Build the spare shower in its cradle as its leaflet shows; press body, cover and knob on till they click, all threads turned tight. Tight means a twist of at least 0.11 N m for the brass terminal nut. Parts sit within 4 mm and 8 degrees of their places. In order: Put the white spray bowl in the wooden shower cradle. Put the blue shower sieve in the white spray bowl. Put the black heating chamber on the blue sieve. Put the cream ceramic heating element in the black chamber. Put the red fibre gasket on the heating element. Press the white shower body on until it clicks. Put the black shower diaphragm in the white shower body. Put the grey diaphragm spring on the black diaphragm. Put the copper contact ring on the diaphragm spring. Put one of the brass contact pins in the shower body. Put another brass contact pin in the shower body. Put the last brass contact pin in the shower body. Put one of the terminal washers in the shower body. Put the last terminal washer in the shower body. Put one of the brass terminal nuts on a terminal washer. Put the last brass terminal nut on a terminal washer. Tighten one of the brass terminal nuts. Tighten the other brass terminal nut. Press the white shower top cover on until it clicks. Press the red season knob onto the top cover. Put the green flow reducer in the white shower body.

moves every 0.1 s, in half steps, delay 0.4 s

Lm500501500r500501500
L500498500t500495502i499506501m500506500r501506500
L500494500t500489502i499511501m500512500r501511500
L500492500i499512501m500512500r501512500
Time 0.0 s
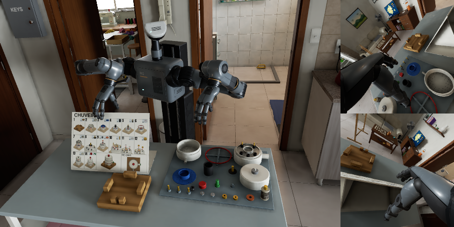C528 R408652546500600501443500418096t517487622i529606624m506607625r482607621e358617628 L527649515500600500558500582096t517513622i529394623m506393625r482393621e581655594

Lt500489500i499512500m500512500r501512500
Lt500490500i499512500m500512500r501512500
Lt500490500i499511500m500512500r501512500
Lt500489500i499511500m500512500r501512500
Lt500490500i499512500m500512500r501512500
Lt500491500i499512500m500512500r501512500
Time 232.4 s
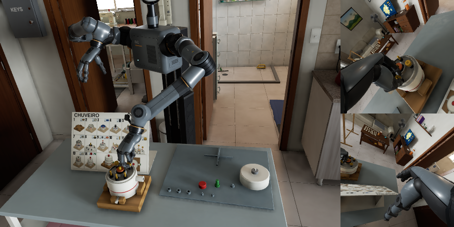C528 R398605554500600501435500424096t517487622i529606623m506607625r482607621e356570641 L441678474501600500563500577009t518464623i525440624m506437624r487458557e528593532

L499500497500400500500i500497500m500498500
L497500497500390500500i500498500e447538487
L497500497499386497500
L497500497499388497500m500501500e413534486
L499500497501386498500
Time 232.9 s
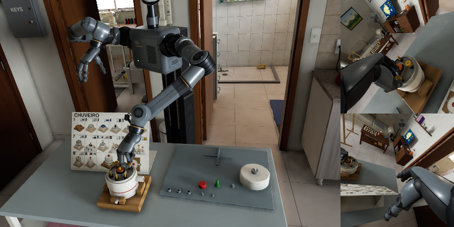C528 R398605554500600501435500424096t517487622i529606623m506607625r482607621e356570641 L440678474500600500549500587013t517467623i525439624m506435625r487459558e527594532

L499498497501386498500
L499500497501390498500m500501500
L501500498502390496500t501500499e383522517
L500500500502398496500t499498500i500502500m500504500r500501509
L499500502501424498500t499502501i500503501m500505500
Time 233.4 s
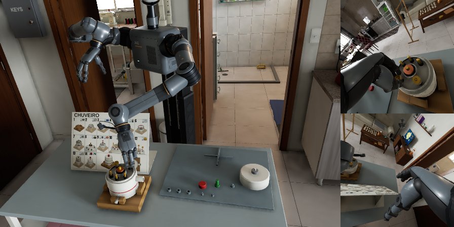C528 R398605554500600501435500424096t517487622i529606623m506607625r482607621e356570641 L440678473499600500449500586015t517467623i525437624m506435625r487459558e508604529

L500502504501452498500t499503501m500501500
L501500503500478500500t500498499i500500499m500503498
L499498502500494500500t501491497i500502498m500505497r500500498
Lt502485496i500505498m500508497r500500497
L498498499500500500500r500500497
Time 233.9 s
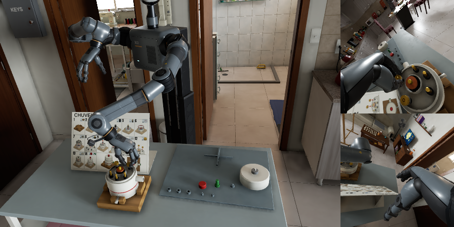C528 R398605554500600501435500424096t517487622i529606623m506607625r482607621e356570641 L440678472501600500401501511014t517467623i525438625m506437625r487460565e481610534

Lt501487496i500506498r500500497
Li499507498m500508497r500500497
Lr500500497
Lr500500497
L500500500
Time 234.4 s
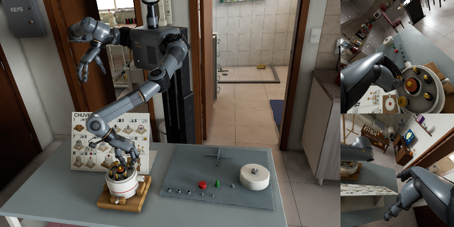C528 R398605554500600501435500424096t517487622i529606623m506607625r482607621e356570641 L440678473501600500400501501010t517465623i525439624m506438624r487460564e477610535

L501500498r500499497
hold
hold
L500500500500518500500i500506498r500499499
L499500502500542500500
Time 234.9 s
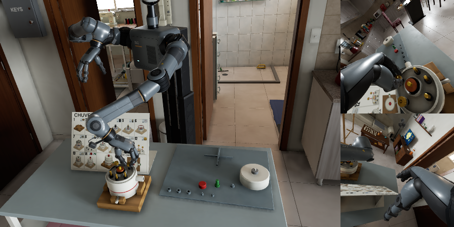C528 R398605554500600501435500424096t517487622i529606623m506607625r482607621e356570641 L440678473501600500400501501010t517465623i525439624m506438624r487460559e476610535

L501498503500570500500
L501498503499594502500e606482474
L501500503499606502500
L500500504500610500500e606466490
L500498504500610500500
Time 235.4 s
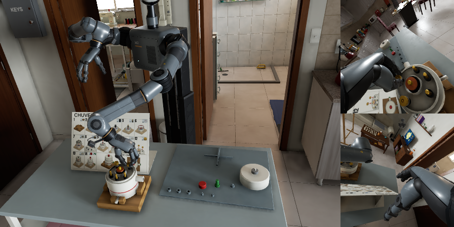C528 R398605554500600501435500424096t517487622i529606623m506607625r482607621e356570641 L440678472501600500401501516010t517465623i525439624m506438624r487458557e482610533

L501498503500610500500
L503498503499612502500e592460512
L503498503501612503500
L504500502501610503500
L502500501501606503500e536462508
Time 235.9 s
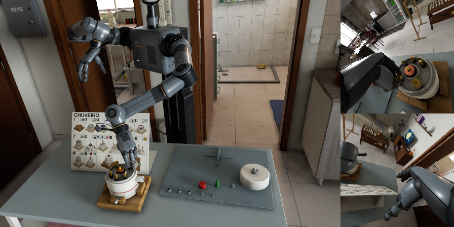C528 R398605554500600501435500424096t517487622i529606623m506607625r482607621e356570641 L440678473501600499457501590010t517465623i525440624m506438624r487458557e510603529

L501498498499586502500
L500498496499558502500t500490496i500505498m500507497r500499500
L499498497501516503500t500495499i500502500m500503499
L499498497501476503500t500499500i500499500m500499500r500501500
L498498499500438500500t500501500i500498500m500498500r500501500
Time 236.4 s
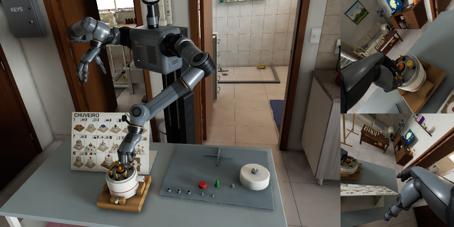C528 R398605554500600501435500424096t517487622i529606623m506607625r482607621e356570641 L441678474501600500556500583010t517465623i525440624m506438624r487458557e528593532

L498500499501410498500i500498500m500498500e479530493
L496500498500394500500t501501500i500498500m500499500
L496500498498390499500
L497500497501388498500e422536485
L497500497501386498500i500501500
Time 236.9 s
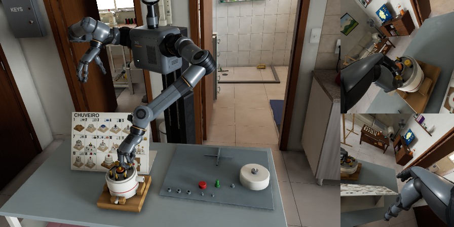C528 R398605554500600501435500424096t517487622i529606623m506607625r482607621e356570641 L441678474500600500558500582013t517467623i525438624m506437625r487458557e529593532

L497498497499386497500i500501500
L498500499501386498500
L498500499501388498500e387528512
L500502500502392496500t499500500i500499501m500501500r500501503
L498500499502410496500t499496500i500503501m500505500r500502510
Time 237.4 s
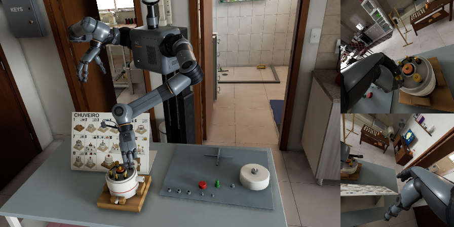C528 R398605554500600501435500424096t517487622i529606623m506607625r482607621e356570641 L440678473499600500461500592016t518468623i525437624m506436625r487458557e512603529

L499500502501434498500i500504500
L498498504500474500500t500499500i500501499m500501499
L499498502500514500500t501494498i500502499m500503498r500499500
L502500501500554500500t502488496i500505498m500507496r500500497e565492479
L502498501498584499500t502486495i499507498m500509496
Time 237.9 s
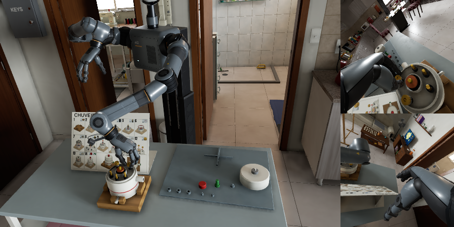C528 R398605554500600501435500424096t517487622i529606623m506607625r482607621e356570641 L440678472500600500402500518015t517468623i525437625m506436625r487460561e483610533

L501498503500602500500t501488496r500500497
L500498504500608500500t500487496i499507498r500500497e609470487
L500498504499612502500r500500497
L500498504499614502500r500500497
L500498504500612500500e590456507
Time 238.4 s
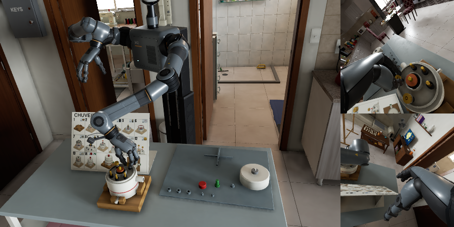C528 R398605554500600501435500424096t517487622i529606623m506607625r482607621e356570641 L440678472501600499409501541010t518465623i525440624m506437624r487460564e491609531

L501498503500612500500r500499497
L502498501501610503500
L502498501501608503500
L502498501499596502500r500499499
L501496498499572502500
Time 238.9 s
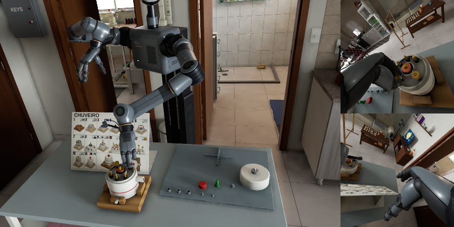C528 R398605554500600501435500424096t517487622i529606623m506607625r482607621e356570641 L440679473501600499490501599009t517465623i525440624m506437624r487460560e518600530

L500496496501534503500t500493498i500503499m500505499e498478499
L497498497501492503500t500499500i500501500m500501500r500501500
L496498498500454500500t500501500i500499500m500499500
L498498499500420500500t500501500i500498500m500498500
L499498497500398500500t500501500i500497500m500498500e469532491
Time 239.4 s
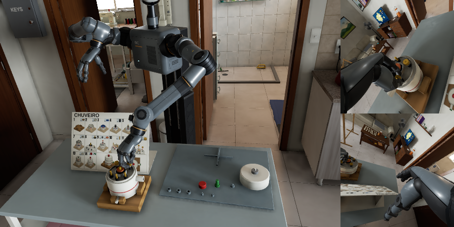C528 R398605554500600501435500424096t517487622i529606623m506607625r482607621e356570641 L441679474500600499572500570009t517465623i525441624m506438624r487458557e529591532

L500500496500390500500t500501500m500499499
L497500497498388499500m500499499
L497500497499386497500m500501500e412538488
L497500497501386498500
L499500497501388498500
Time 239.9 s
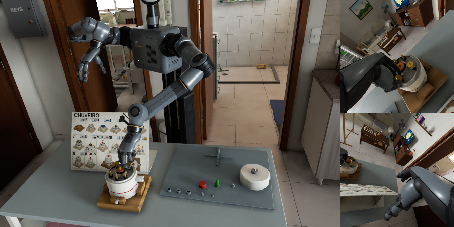C528 R398605554500600501435500424096t517487622i529606623m506607625r482607621e356570641 L440678474500600500531500595014t517467623i525438624m506435625r487459557e526596531

L501500498501388498500e389530506
L501498498502390496500
L500498500502400496500i500503500m500504500r500501510
L499502502501424498500i500504500m500506500
L499500502501450498500i500504500
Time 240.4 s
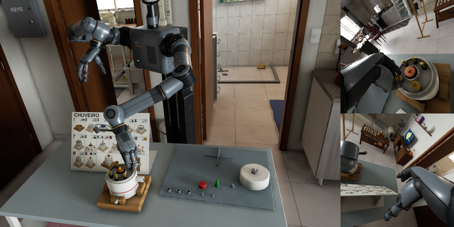C528 R398605554500600501435500424096t517487622i529606623m506607625r482607621e356570641 L440678473499600500433500574016t516468624i525437624m506435625r487459557e503607530

L501498503500476500500t501496499i500501499m500502498r500499502
Lt501489497i500503498m500504497r500499498
Lt502484495i500505498m500507496r500500497
Lm500506497r500500497
L500498500500506500500t501491497i500503499m500505498r500500497
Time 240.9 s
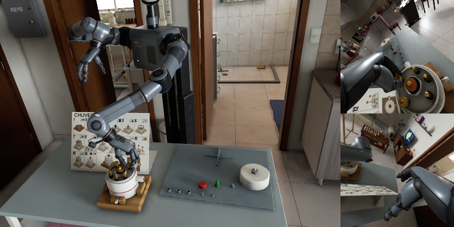C528 R398605554500600501435500424096t517487622i529606623m506607625r482607621e356570640 L440678472501600500400501503013t516468624i525440625m506438626r487460566e477610535

L500498500500522500500r500500497
L500498500500546500500r500500497
L500498500500576500500r500500497e586490475
L499498502500598500500t500490497i500505499
L500498504499606502500t500489497i500506499m500506498r500499497e610470480
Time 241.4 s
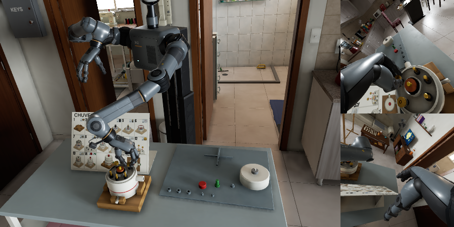C528 R398605554500600501435500424096t517487622i529606623m506607625r482607621e356570641 L440678473501600500400501502011t517466623i525440624m506438624r487460563e477611535

L500498504499610502500t500487496i500506498m500507497
L500498504499612502500
L500498504500612500500r500499499e596462507
L500498504500610500500
L500498504501610503500e574460515
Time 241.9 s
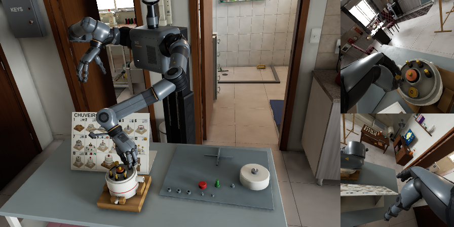C528 R398605554500600501435500424096t517487622i529606623m506607625r482607621e356570641 L440678473501600500427501568010t517465623i525440624m506438624r487459559e500607530

L501498503501610503500
L502498501501604503500
L501498498501580503500
L499498497499550502500t500491497i500504499m500506498e497470497
L499498497499508502500t500497499i500501499m500502499
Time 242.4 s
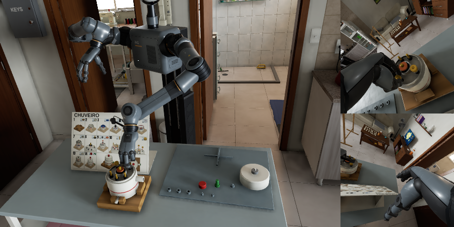C528 R398605554500600501435500424096t517487622i529606623m506607625r482607621e356570641 L440679474501600500522500597010t517465623i525440624m506438624r486458557e524597531

L497496497501468503500t500501500i500499500m500499500
L496498498502432501500i500498500m500498500
L496500498500406500500t500501500i500498500m500498500
L497500497500392500500
L497500497500388500500e436538487
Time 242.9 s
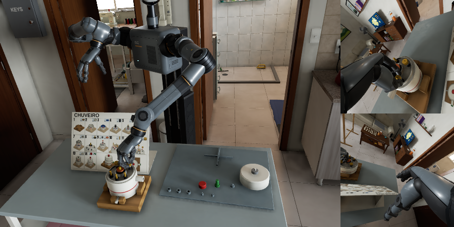C528 R398605554500600501435500424096t517487622i529606623m506607625r482607621e356570641 L441679474500600499573500568011t517466623i525440624m506438624r486458557e528590532

L497500497499386497500
L497500497499388497500i500501500e405536489
L499502497501386498500
L499498497501388498500
L500500500502388496500
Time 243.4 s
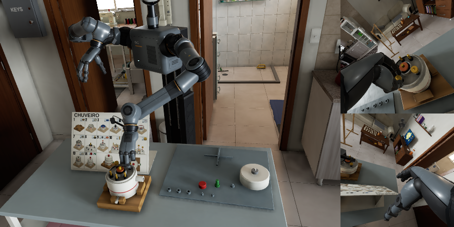C528 R398604554500600501435500424096t517487622i529606623m506607625r482607621e356570641 L440678473499600500498500600015t517468623i525437624m506436624r486458557e520600530

L502502501502392496500i500498501m500502500r500502507e382516523
L501500503501414498500t500496500i500502501m500505500r500502510
L499498502501440498500
L501500503501482498500i500505500m500500499
L499500502500524500500t501497499i500501499m500503498
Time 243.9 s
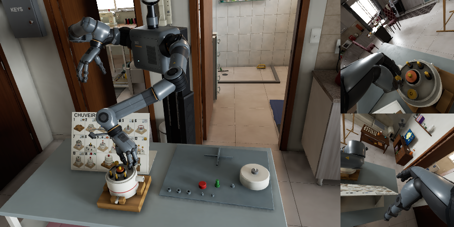C528 R398605554500600501435500424096t517487622i529606623m506607625r482607621e356570641 L440678472500600500412500548015t517468623i525438624m506436625r486458557e493609531

L499500502500562500500t501491497i500504498m500507497r500500498
L501500503500590500500t501489497i500505498r500500497
L501498503499606502500t501489496i500505498m500508497e613472477
L500498504499610502500t500487495i500506498r500500497
L500498504500612500500m500508497r500500497
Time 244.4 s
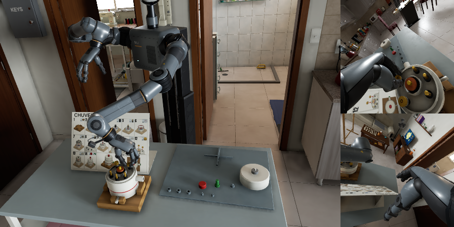C528 R397605554500600501435500424096t517487622i529606623m506607625r482607621e356570641 L440678472501600500401501513012t517467624i525439625m506436625r487460566e481610534

L501498503500612500500t500488496
L501498503499612502500r500500497e593460510
L501498503501612503500
L502498501501610503500
L502498501499608502500r500499498e545456512
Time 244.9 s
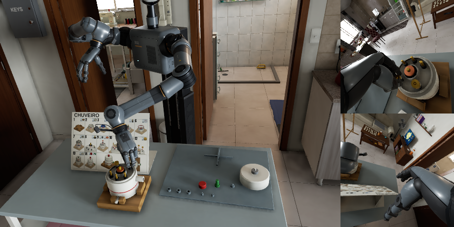C528 R398605554500600501435500424096t517487622i529606623m506607625r482607621e356570641 L440679473501600499453501588009t518465623i525440624m506438624r487460562e509604529

L503498499499592502500
L501498498499566502500t500488496
L499498497499526502500t500494499i500502500m500504499
L499498497501484503500t500500499i500499500m500499500r500501501
L499498497502446501500t500501500
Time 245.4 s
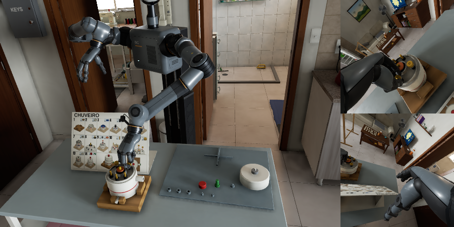C528 R398604554500600501435500424096t517487622i529606623m506607625r482607621e356570641 L440679474501600499553500585009t518465623i525440624m506438624r487459559e528594532

L499498497500414500500t500501500i500498500m500498500
L497500497500396500500t500501500i500498500e461532488
L497500497500388500500
L497498497499386497500
L497500497501386498500
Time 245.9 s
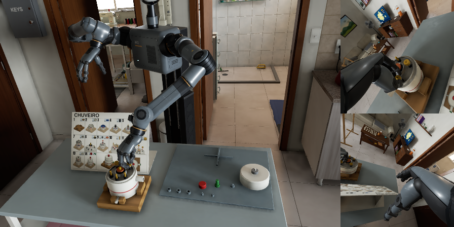C528 R398605554500600501435500424096t517487622i529606623m506607625r482607621e356570641 L441679474500600500561500579013t517467623i525439624m506437625r487459558e528593532

L499500497501388498500i500501500
L499500497501388498500e392532501
L501500498501388498500
L500498500502390496500
L499500502502404496500t499497501i500503501m500505500r500500508
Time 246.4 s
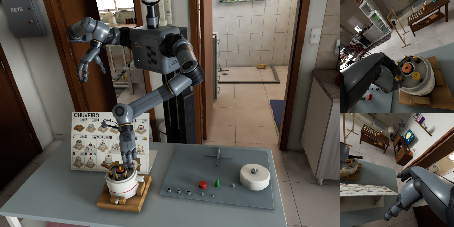C528 R398605554500600501435500424096t517487622i529606623m506607625r482607621e356570641 L440679473499600500455500589016t517468623i525437624m506436625r487460559e508606529

L499500502501430498500
L499500502501456498500t500496500i500499500m500500499
L499500502500480500500t501496499i500502499m500503498
Lt502490496i500505498m500506497r500500498
Li499507498m500508498r500500497
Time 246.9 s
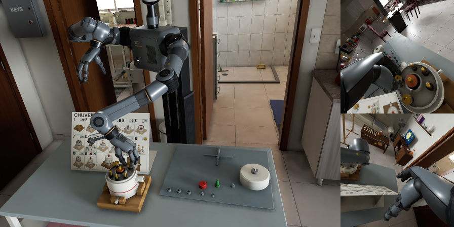C528 R398605554500600501435500424096t517487622i529606623m506607625r482607621e356570641 L440679472500600500402500521014t517468623i525438625m506436625r487460560e484611533

Lt501491497
L499498502500508500500r500500497
L499498502500526500500r500500497
L500498500500552500500e566492477
L500498500500580500500t500491497r500500497
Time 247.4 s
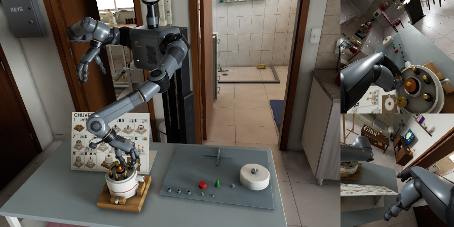C528 R398605554500600501435500424096t517487622i529606623m506607625r482607621e356570641 L440679473500600500400500501011t517466623i525440624m506437625r487460565e476611536

L499500502500600500500t500488496i500506498m500508496
L500498504499608502500t500487496r500499497e609470482
L500498504499610502500t501486495m500508496
L500498504499610502500
L500498504499612502500m500508497r500499499e593458506
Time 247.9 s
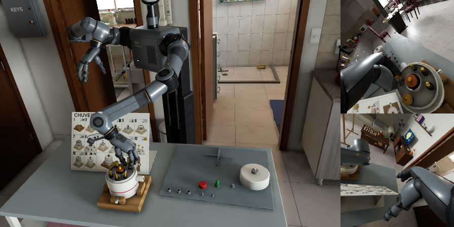C528 R398605554500600501435500424096t517487622i529606623m506607625r482607621e356570641 L440679472501600500407501538010t518466623i525441624m506438625r487460560e489610532

L503498503499612502500t500487496
L503498503499610502500
L502498501500610500500
L502498501502600501500
L501498498501574503500e508464501
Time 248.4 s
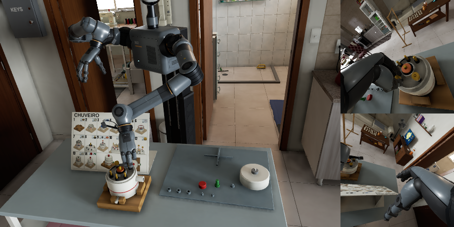C528 R398605554500600501435500424096t517487622i529606623m506607625r482607621e356570641 L440679473501600499485501599009t518465623i525442624m506438625r487458557e517601530

L500498496498542504500t500492498i500503499m500506498
L500498496499502502500t500498500i500501500m500501500
L498498499502462501500t500501500i500499500m500499500
L498498499502424501500i500498500m500498500
L497500497500400500500t500501500i500497500m500498500
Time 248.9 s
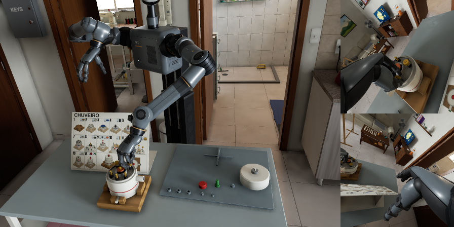C528 R398605554500600501435500424096t517487622i529606623m506607625r482607621e356570641 L441679474501600500570500571009t517465623i524442624m506438625r487458557e528591532

L497500497498390499500t500502499i500497500m500499499e451538488
L497500497500388500500
L497498497501388498500t500501500e415536486
L499500497501388498500t500501500i500499500r500501502
L499498497499388497500m500501500
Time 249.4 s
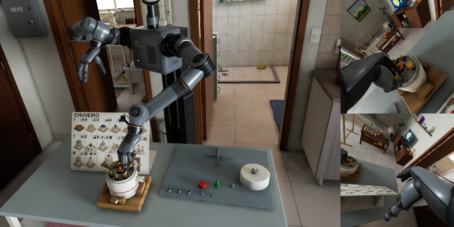C528 R398605554500600501435500424096t517487622i529606623m506607625r482607621e356570641 L440679474500600500534500594013t517467623i525440624m506435625r487458557e526597532

L499500497502388496500t500501500i500499500r500501503e387530505
L500500500502390496500i500499500r500501505
L498498499501396498500t500500501i500501501m500503500r500501508
L499500502501418498500t500497501i500503501m500505500
L500500504501448498500i500504501m500501500
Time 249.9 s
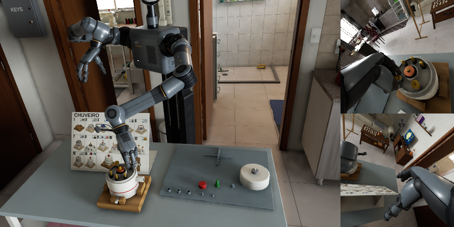C528 R398605554500600501435500424096t517487622i529606623m506607625r482607621e356570641 L440679473499600499436500577016t517469623i525438624m506434625r487459558e504607530

L501500503500490500500t500495500i500504500m500499500
L499498502500530500500t500497499i500503499m500503499
L500498500500568500500t501493498i500505498m500506498r500500497e578490478
L501498503500594500500t501492497i500505498m500507498
L500500504500606500500t500490496i500504498m500507497r500500497e610472480
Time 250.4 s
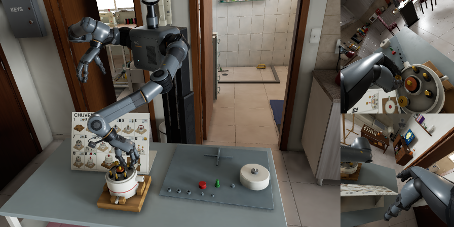C528 R397605554500600501435500424096t517487622i529606623m506607625r482607621e356570641 L440679473501600500400501506013t517468624i525439625m506437625r487460567e479611535

L500500504500610500500t500489496i500504498m500507497r500500497
L501498503499612502500t500488496r500500497
L503498503499612502500t500487496i500504499m500508497r500500497e600460504
L503498503499614502500r500500497
L504498502499612502500
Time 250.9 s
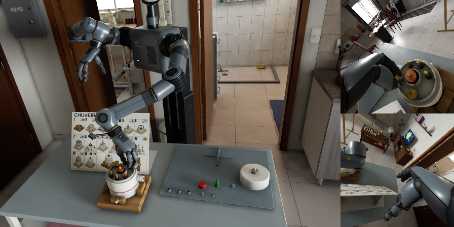C528 R398605554500600501435500424096t517487622i529606623m506607625r482607621e356570641 L440679473501600500424501565009t518465623i524442624m506438625r487460564e498608530

L502498501502610501500r500499497
L503498499502606501500e536458508
L503498499499586502500
L502498496498558504500t499489496i500503499m500508497r500499499
L500498496501518503500t500496499i500501500m500503499
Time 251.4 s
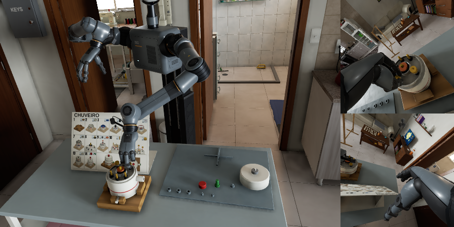C528 R398605554500600501435500424096t517487622i529606623m506607625r482607621e356570641 L440679474501600499519501598008t518465623i524443624m506438625r487460559e524598531

L497498497499478502500t500501500i500499500m500499500r500500501
L496498498500438500500i500499500r500501501
L498498499500408500500t500501500i500498500m500498500e479530493
L499500497500394500500t500502500i500497500m500498500
L497500497500388500500
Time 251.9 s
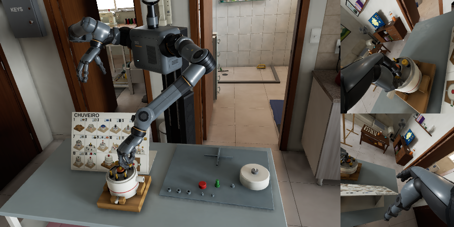C528 R398605554500600501435500424096t517487622i529606623m506607625r482607621e356570641 L441679474500600500574500567009t518465623i524443624m506437625r487458557e528591532

L497500497501388498500i500498500
L499500497501386498500e407536490
L499500497501386498500
L499498497499388497500
L500502500502388496500
